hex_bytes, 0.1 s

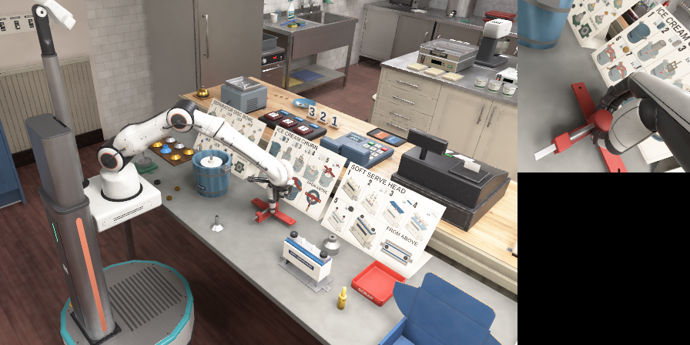R 105 1077 1462, 0 100 0, 11 0 99, 37, tips 22 37 176, 35 95 178, 9 96 177, -15 60 80, -31 59 72. Base. Camera 1133, 2 53 85, 100 -4 0

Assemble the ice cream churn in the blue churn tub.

7FC80C6B1800800800D62800800800800800800800800800800800800800800800800800800
